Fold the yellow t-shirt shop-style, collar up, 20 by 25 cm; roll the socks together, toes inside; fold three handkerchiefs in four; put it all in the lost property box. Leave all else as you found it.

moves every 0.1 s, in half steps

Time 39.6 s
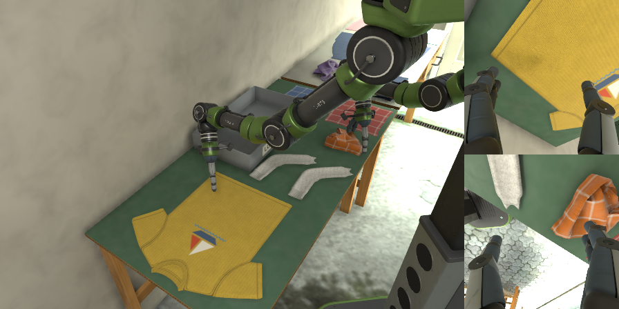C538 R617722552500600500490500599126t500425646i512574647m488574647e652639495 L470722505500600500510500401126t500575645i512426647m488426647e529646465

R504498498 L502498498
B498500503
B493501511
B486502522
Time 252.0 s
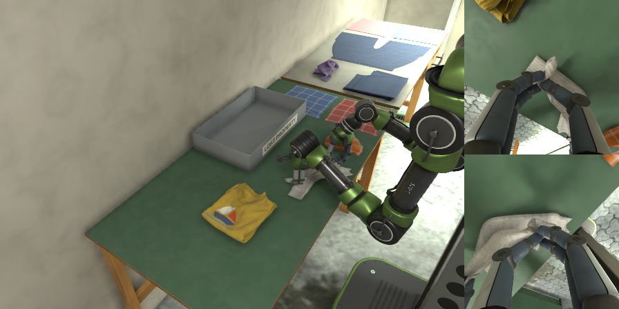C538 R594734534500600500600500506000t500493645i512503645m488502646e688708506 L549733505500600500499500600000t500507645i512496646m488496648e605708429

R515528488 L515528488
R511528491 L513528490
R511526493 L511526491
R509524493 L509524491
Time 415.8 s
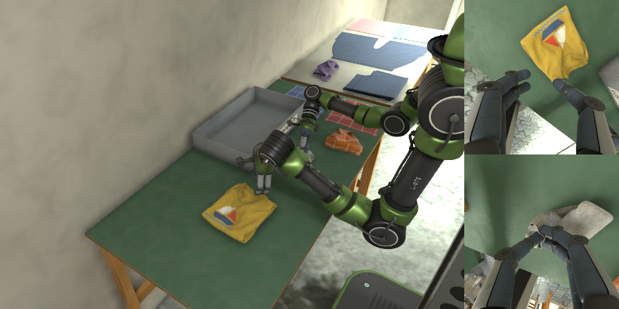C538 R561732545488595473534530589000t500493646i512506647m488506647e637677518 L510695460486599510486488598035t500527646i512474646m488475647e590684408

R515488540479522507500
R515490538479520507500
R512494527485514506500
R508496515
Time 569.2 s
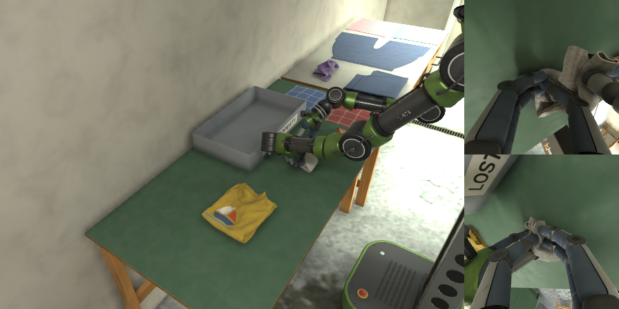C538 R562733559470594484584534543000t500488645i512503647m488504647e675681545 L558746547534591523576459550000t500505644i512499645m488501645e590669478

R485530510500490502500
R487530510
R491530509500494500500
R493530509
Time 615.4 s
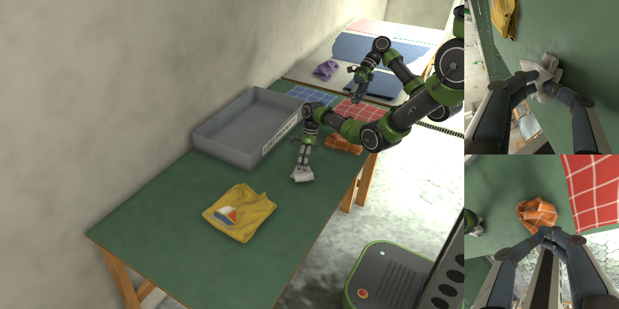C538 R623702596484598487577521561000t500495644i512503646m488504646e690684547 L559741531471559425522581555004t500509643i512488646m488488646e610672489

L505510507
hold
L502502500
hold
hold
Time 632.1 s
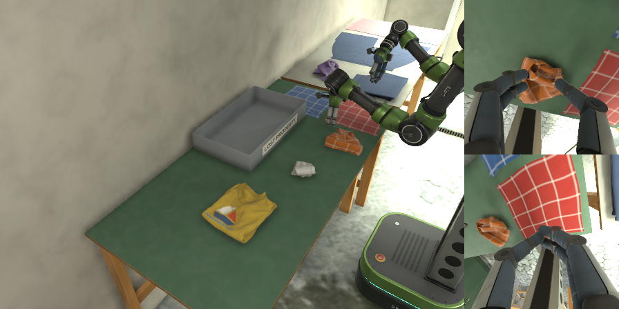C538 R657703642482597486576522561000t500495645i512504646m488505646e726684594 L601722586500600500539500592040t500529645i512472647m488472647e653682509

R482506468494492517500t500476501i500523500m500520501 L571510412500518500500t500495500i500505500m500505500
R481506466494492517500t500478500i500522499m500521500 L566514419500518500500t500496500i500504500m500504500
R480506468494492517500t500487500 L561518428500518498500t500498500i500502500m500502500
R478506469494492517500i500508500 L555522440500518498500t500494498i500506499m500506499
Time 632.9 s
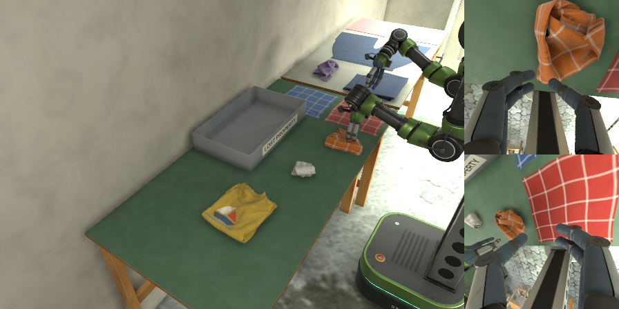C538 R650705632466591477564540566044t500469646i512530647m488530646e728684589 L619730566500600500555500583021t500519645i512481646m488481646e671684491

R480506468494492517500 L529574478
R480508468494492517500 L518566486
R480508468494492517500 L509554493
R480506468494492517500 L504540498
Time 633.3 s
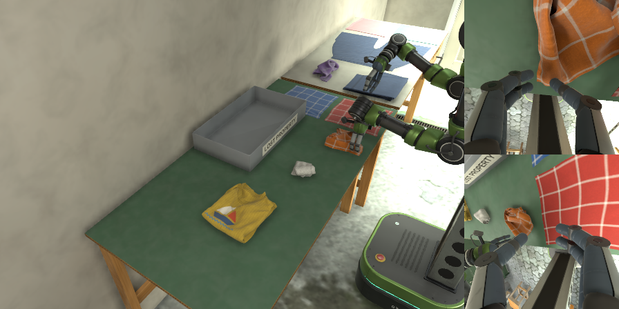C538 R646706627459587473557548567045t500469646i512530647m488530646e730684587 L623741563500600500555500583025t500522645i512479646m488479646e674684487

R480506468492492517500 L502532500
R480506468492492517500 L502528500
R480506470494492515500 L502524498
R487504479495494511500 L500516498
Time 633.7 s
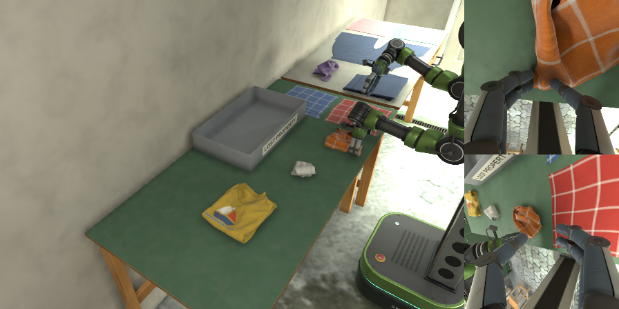C538 R642707622452582467549556567045t500469646i512530647m488530646e731685586 L623746563500600500555500583025t500522645i512479646m488479646e674684487

L500508498
R499500494
hold
hold
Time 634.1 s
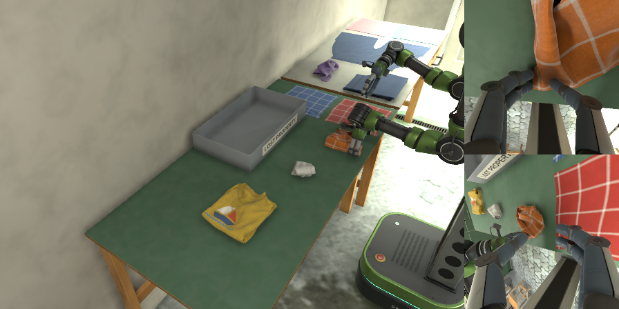C538 R642707621451580465546558567045t500469646i512530647m488530646e731684586 L623746563500600501555499583025t500521645i512479646m488479646e674684487

Lt500496500i500504500m500504500
hold
hold
Lt500497500i500504500m500504500
Lt500497501i500504501m500504501
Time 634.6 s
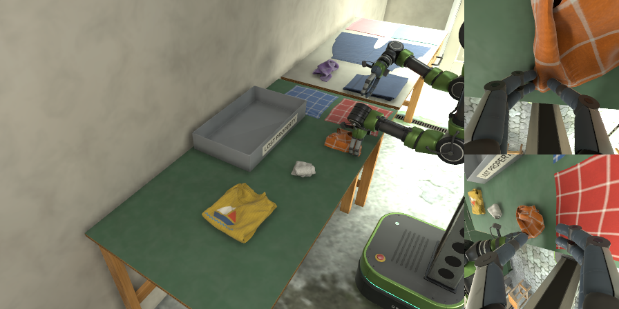C538 R641707621451580465546558567045t500469646i512530647m488530646e731685586 L623746563500600501555500583017t500517645i512484646m488483646e674684487

Lt500497501
Lt500497501i500505500m500504500
L502504498t500496501i500506500m500506500
Lt500495500i500506500m500506500
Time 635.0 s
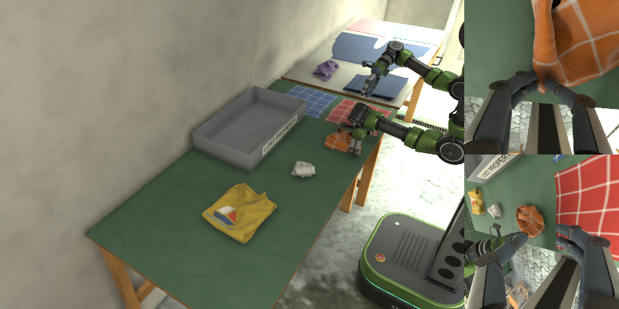C538 R642707621451580465546557567045t500469646i512530647m488530646e731685586 L623746563500600501555500583008t500513645i512489647m488488647e674684487

Lt500495500i500505500m500505500
Lt500495500i500506500m500506500
Lt500496501i500506500m500506500
Lt500496501i500506500m500506500
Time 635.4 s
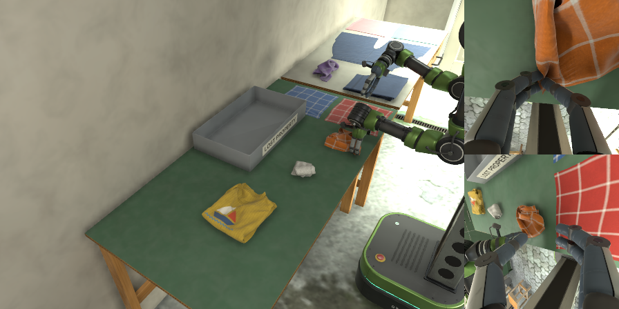C538 R641707621451580466546557567045t500469646i512530647m488530646e731685586 L623746563500600501555500583000t500508646i512494647m488494647e674684487

Lt500495500i500506499m500506499
Lt500497498i500504498m500503498
Lt500491496i500509496m500508496
Lt500487493i500513494m500512494
Lt500485493i500513494m500512495
L501506496
L499504494
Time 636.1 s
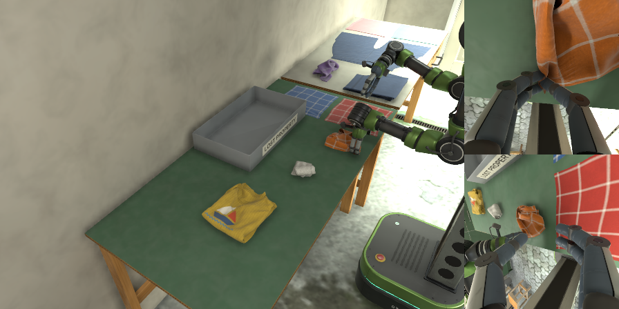C538 R641707621451580466546557567045t500469646i512530647m488530646e731685586 L623746563500600501555500583000t500507645i512495647m488495647e674684487

L499504492
L497504490
L496504488
L496504488
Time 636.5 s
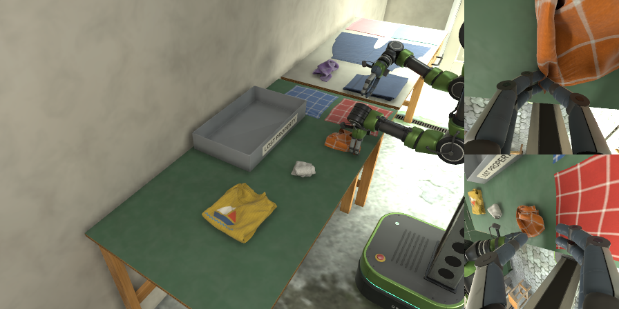C538 R642707621451580465546558567045t500469646i512530647m488530646e731685586 L622746562500600501555500583000t500507645i512495647m488496647e674684487

L496504488
L496504488
L497504490
L499504490
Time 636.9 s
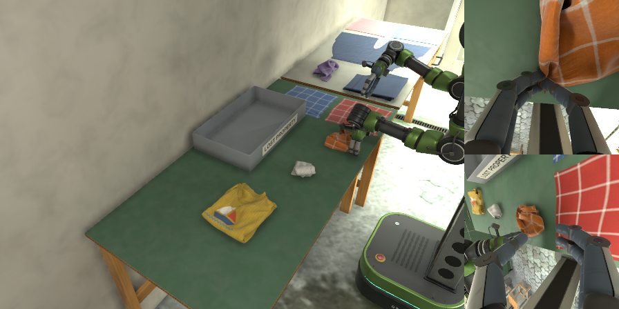C538 R642707621451580465546558567045t500469646i512530647m488530646e731685586 L621746561500600501555500583000t500507645i512495647m488496647e675684487

hold
hold
hold
hold
L499496496
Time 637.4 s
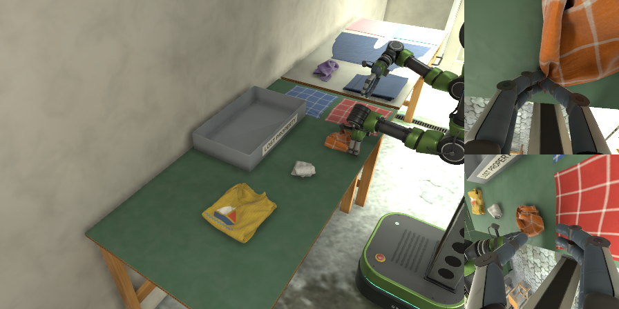C538 R641707621451580465546557567045t500469646i512530647m488530646e731685586 L621746561500600501555500583000t500507645i512495647m488496647e675684487

L498484498
L492464501502500504500
L484444504507500509500
L479432507512500515500
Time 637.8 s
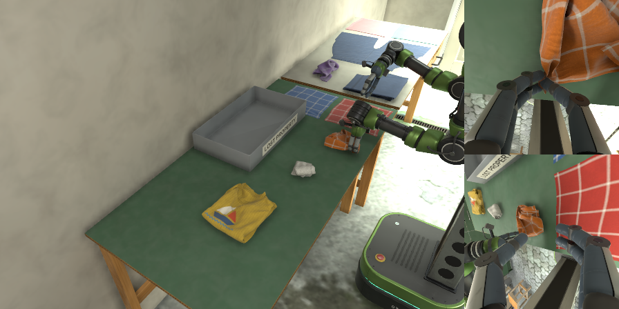C538 R641707621451580465546557567045t500469646i512530647m488530646e731685586 L619740561497600503555500583000t500506645i512495647m488495647e675684487

L477428507512500517500
L475426507512500517500
L473426508512500517500
L471428510512498519500
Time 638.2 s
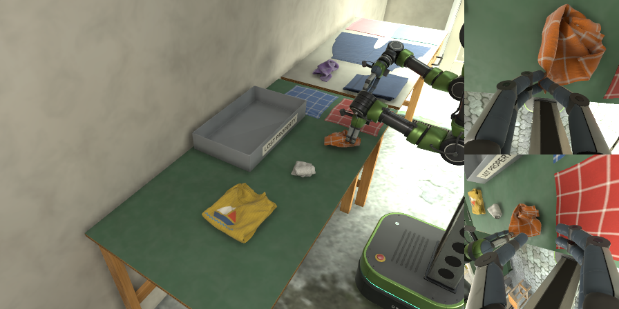C538 R641707621451580465546557567045t500469646i512530647m488530646e731685586 L615729563488599510555499583000t500506645i512495647m488495647e676684486

L469428510515498520500
L469428510515498520500
L469426508517498522500
L469426508517498522500
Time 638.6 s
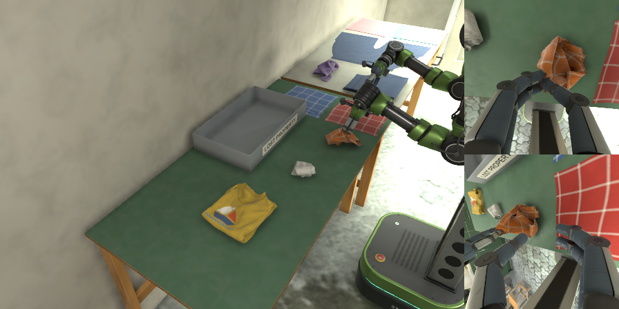C538 R641707621451580465546557567045t500469646i512530647m488530646e731685586 L609717565477596518555498584000t500506645i512495647m488495647e677684486

L467428508517498522500
L467428508517498520500
L465428511515500520500
L463426511517498522500
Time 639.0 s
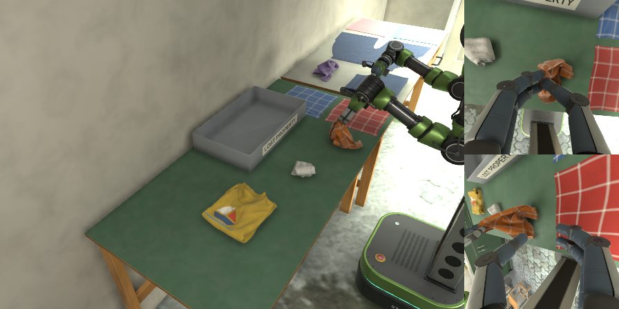C538 R641707621451580465546557567045t500469646i512530647m488530646e731685586 L603705567466590526554496584000t500506645i512495647m488495647e677684486

L463426511517498522500
L461426511517498522500
L461426511515498522500
L459426511515498522500
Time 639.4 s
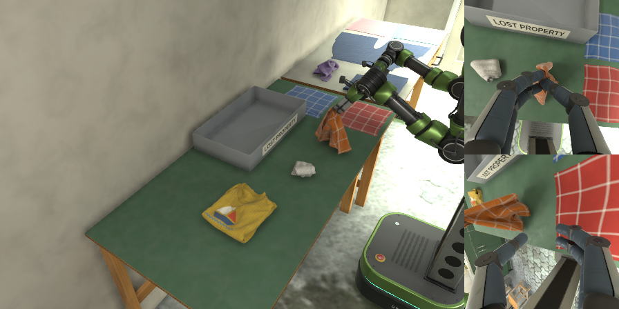C538 R641707621451580466546557567045t500469646i512530647m488530646e731685586 L596693569455583534554495584000t500506645i512495647m488495647e675684488

L461430509515498520500
L473448508512500515500
hold
L496490501
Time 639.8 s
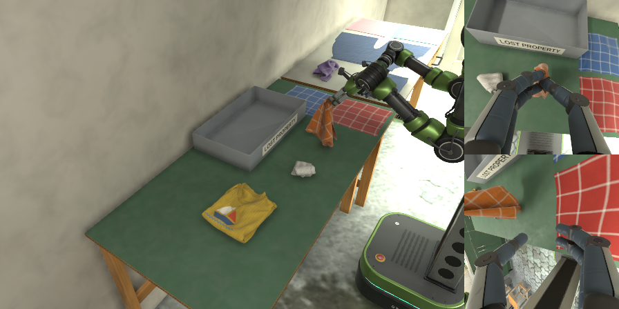C538 R641707621451580465546557567045t500469646i512530647m488530646e731685586 L592685570449577538554494584000t500506645i512495647m488495647e673684490

hold
L502498498
hold
hold
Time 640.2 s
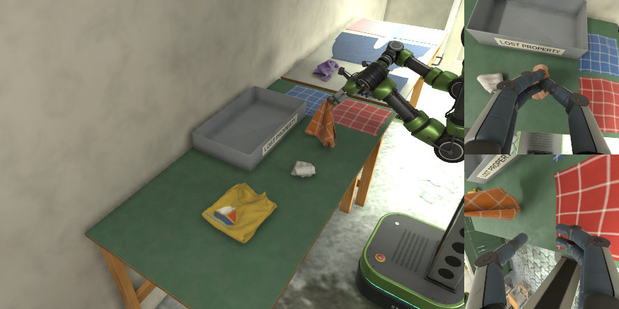C538 R641707621451580466546557567045t500469646i512530647m488530646e731685586 L592685570449577539554494584000t500506645i512495647m488495647e673684490

hold
hold
hold
hold
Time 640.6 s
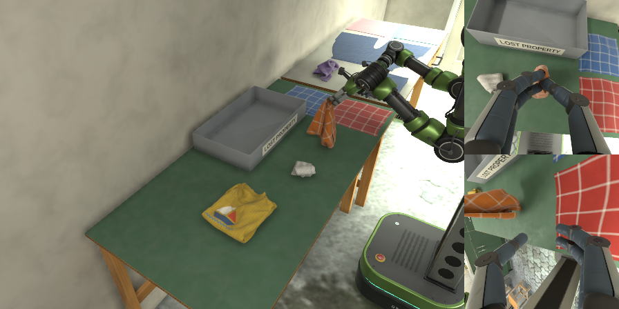C538 R641707621451580466546557567045t500469646i512530647m488530646e731685586 L592685570449577539554494584000t500506645i512495647m488495647e673684490

hold
hold
hold
hold
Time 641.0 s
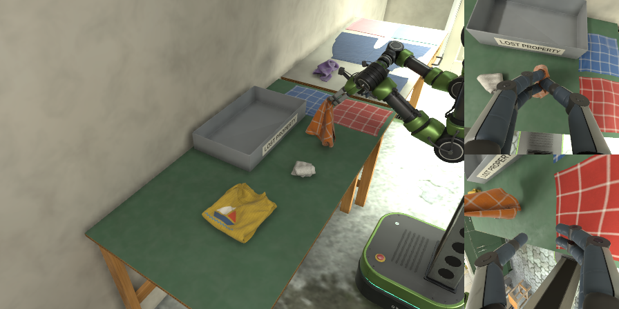C538 R641707621451580466546557567045t500469646i512530647m488530646e731685586 L592685570449577539554494584000t500506645i512495647m488495647e673684490

hold
hold
hold
hold
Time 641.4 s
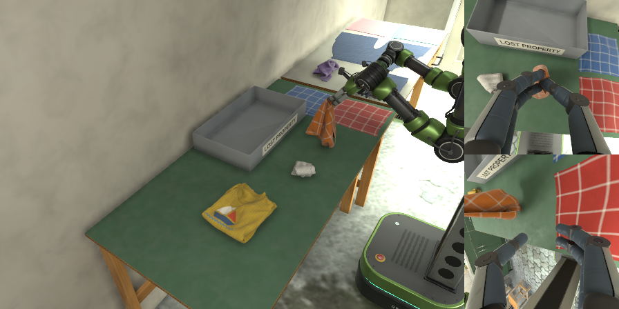C538 R641707621451580466546557567045t500469646i512530647m488530646e731685586 L592685570449577539554494584000t500506645i512495647m488495647e673684490

hold
hold
hold
hold
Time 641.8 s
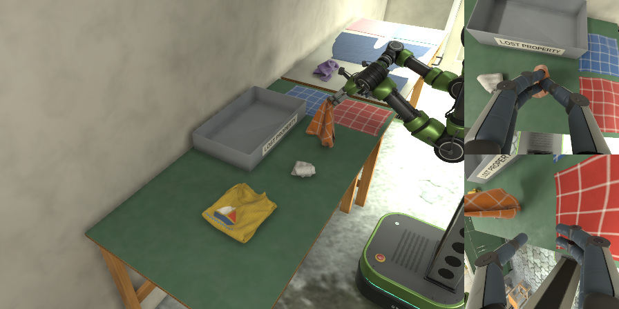C538 R641707621451580466546557567045t500469646i512530647m488530646e731685586 L592685570449577539554494584000t500506645i512495647m488495647e673684490

hold
hold
hold
hold
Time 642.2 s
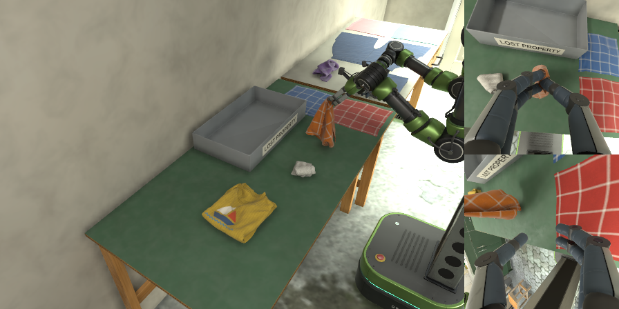C538 R641707621451580466546557567045t500469646i512530647m488530646e731685586 L592685570449577539554494584000t500506645i512495647m488495647e673684490

hold
hold
hold
hold
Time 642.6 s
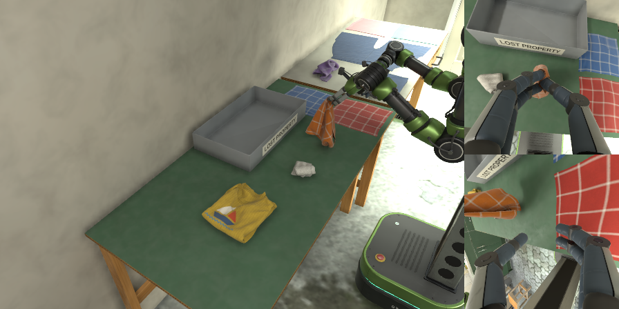C538 R641707621451580466546557567045t500469646i512530647m488530646e731685586 L592685570449577539554494584000t500506645i512495647m488495647e673684490

hold
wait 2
R492506483508502503500 L498496500500488500500
R483512466517504504500 L492494503500478502500
R475518451525504507500 L488492504500470502500
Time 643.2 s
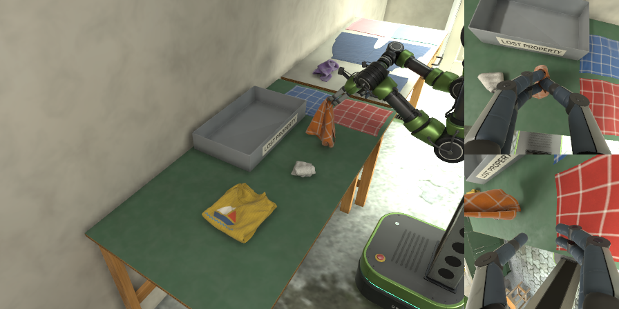C538 R640708619450581469546556569045t500469646i512530647m488530646e732685584 L591685571447577536550494586000t500506645i512495647m488495647e673684490

R473520447527504507500 L488490504500468502500
R473520447527506507500 L486490502502466502500
R473520447527506507500 L486490504502466502500
R473520447527506507500 L484490504500466502500
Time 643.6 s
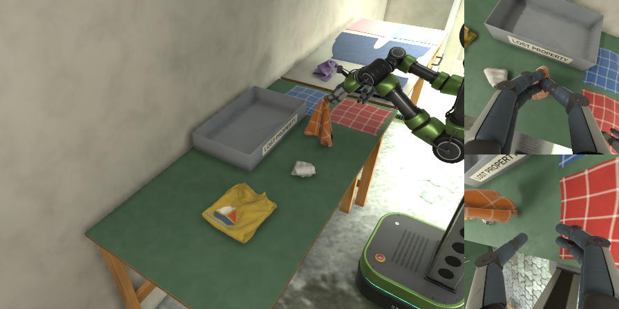C538 R635712611447583483547546575045t500469646i512530647m488530646e738684578 L589684571441576526533494594000t500506645i512495647m488495647e672684490

R473520447527504507500 L487490506500468502500
R473522447527504507500 L486490504500466502500
R473520447527504507500 L486492504500466502500
R473520447527506509500 L484492504500466502500
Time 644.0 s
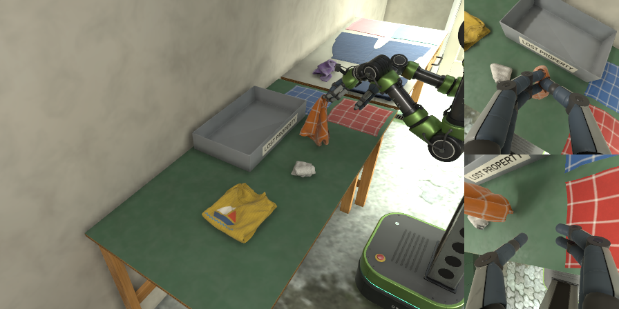C538 R630715603444583497548535580045t500469646i512530647m488530646e744684576 L586682571436576514515494599000t500506645i512495647m488496647e669685492

R473520447527506509500 L484490504500466502500
R473522447527506507500 L484490504500466502500
R473522447527504507500 L486490504500466502500
R473522447527504507500 L486492504500468502500
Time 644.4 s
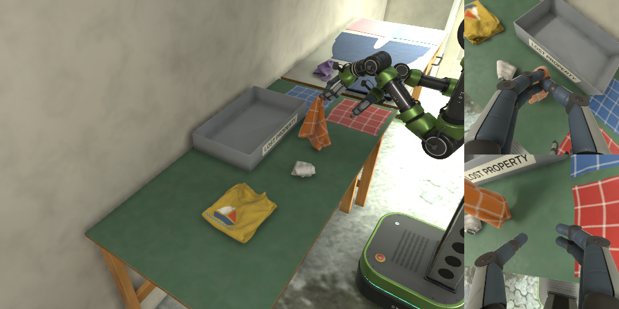C538 R625719595442580512550524583045t500469646i512530647m488530646e749683578 L583681572434575502496494600000t500506645i512495647m488496647e666685496

R475522445527504507500 L486492504500468500500
R473520445527504507500 L484490504500468500500
R473522445527504507500 L484490504500466500500
R471520447527504509500 L484490504500466502500
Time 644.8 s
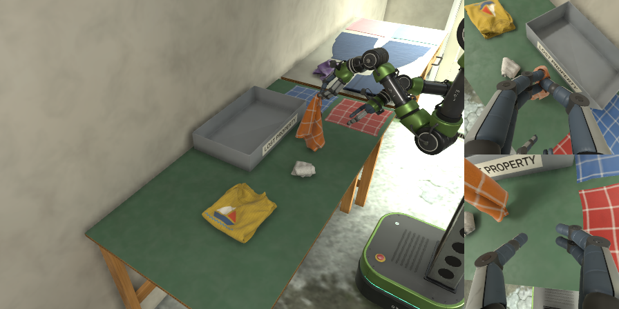C538 R621723587440576525551512585045t500469646i512530647m488530646e750683582 L580680573435575490478495597000t500506645i512495647m488496647e662684501

R473522447527504509500 L484492504500466502500
R473520447527504509500 L484492504500466502500
R473520445527504507500 L484490504500466502500
R473522445527504507500 L484490504500466502500
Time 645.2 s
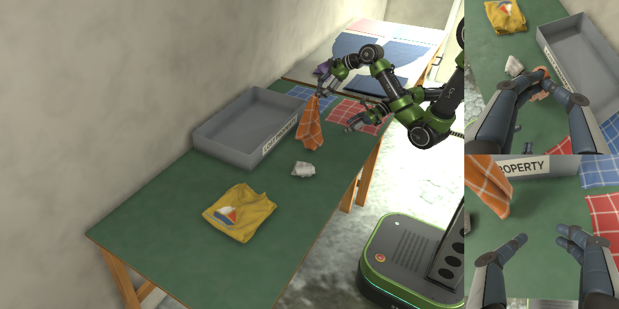C538 R616726579438568538553501585045t500469646i512530647m488530646e745684585 L577679573438575477460494591000t500506645i512495647m488496647e659683508

R473520447525504507500 L486490504500468502500
R481514462 L490492503500478500500
R489506479510502503500 L496496501500488500500
hold
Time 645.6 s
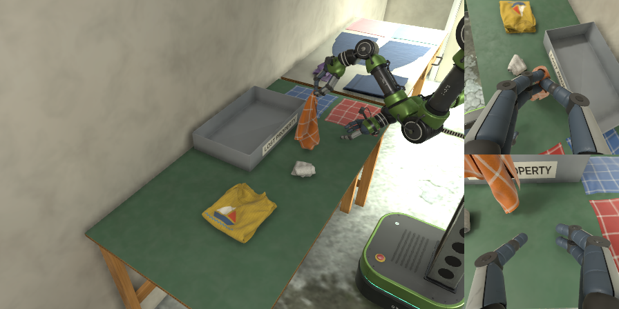C538 R612729573437562547555493583045t500469646i512530647m488530646e740684585 L575678574441575469447494585000t500506645i512495647m488496647e656682513

R502498498
hold
hold
hold
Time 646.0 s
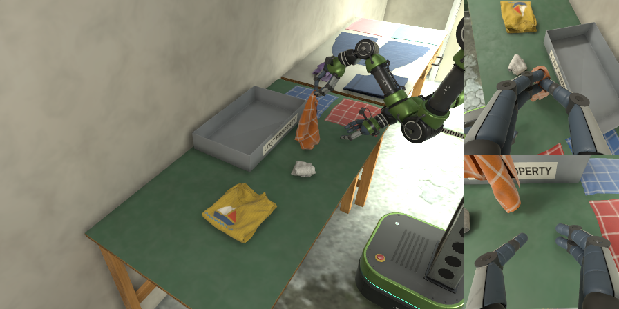C538 R612729572437561547555492583045t500469646i512530647m488530646e739684585 L575678574441575468447494585000t500506645i512495647m488496647e656682513

hold
hold
hold
hold
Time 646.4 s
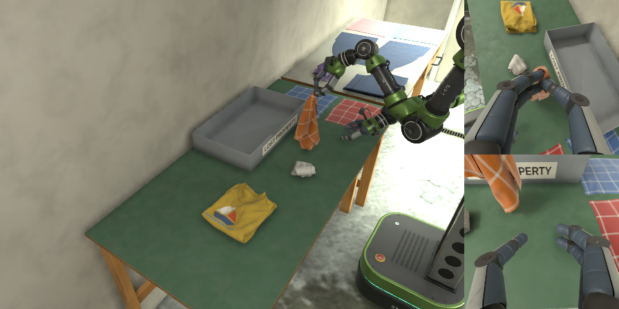C538 R612729573437561547555492583045t500469646i512530647m488530646e739684585 L575678574441575468447494585000t500506645i512495647m488496647e656682513

hold
hold
hold
hold
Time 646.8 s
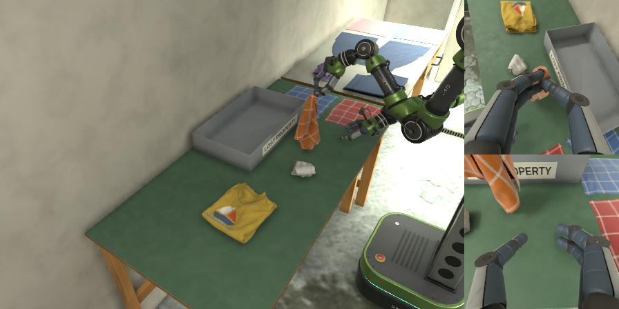C538 R612729573437561547555492583045t500469646i512530647m488530646e739684585 L575678574441575469447494585000t500506645i512495647m488496647e656682513

hold
hold
hold
hold
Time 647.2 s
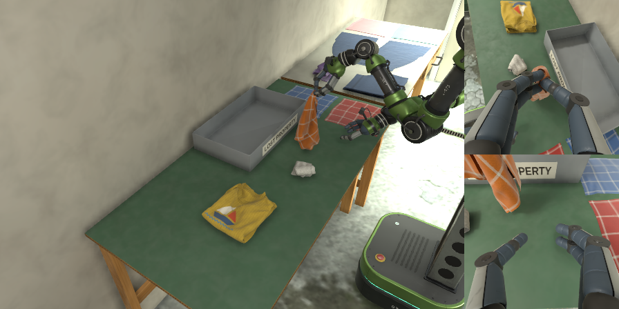C538 R612729573437561547555492583045t500469646i512530647m488530646e739684585 L575678574441575469447494585000t500506645i512495647m488496647e656682513

hold
hold
hold
hold
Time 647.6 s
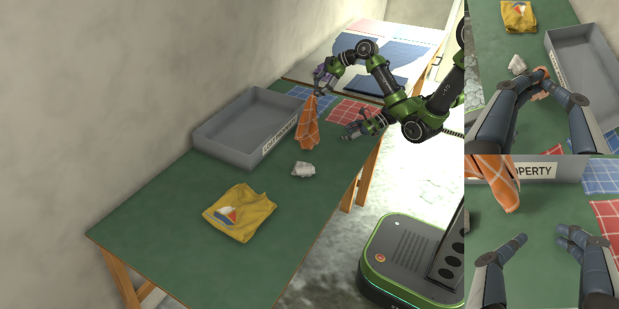C538 R612729573437561547555492583045t500469646i512530647m488530646e739684585 L575678574441575469447494585000t500506645i512495647m488496647e656682513

hold
hold
R482500516498490500500t500495500i500505500m500505500
R464500533496478501500
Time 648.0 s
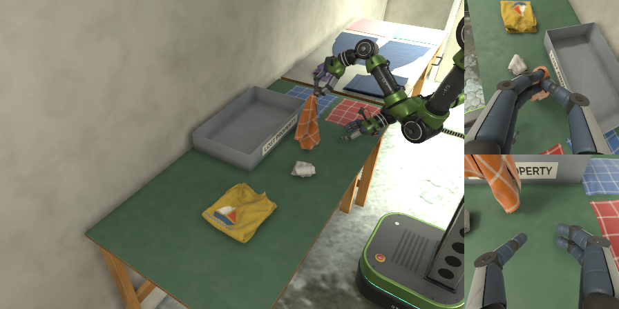C538 R611729574436562546553493584048t500467646i512532647m488532646e739684585 L575678574441575469447494585000t500506645i512495647m488496647e656682513

R447498545494470503500m500505500
R446498547494468503500
R445496545495466505500
R449496541495466505500
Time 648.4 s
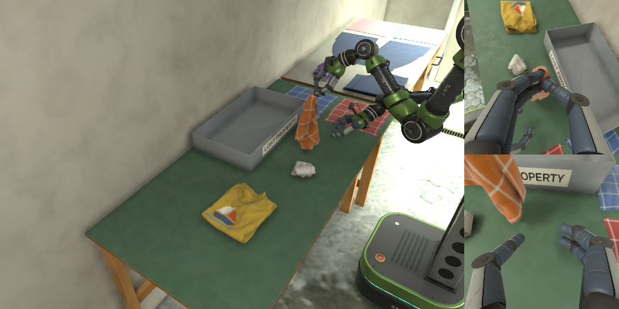C538 R602729581429562531537496593054t500464646i512535647m488535646e735685583 L575678574441575469447494585000t500506645i512495647m488496647e656682513

R452496536495464505500
R456494534495466505500
R457494528494476503500
R458496522
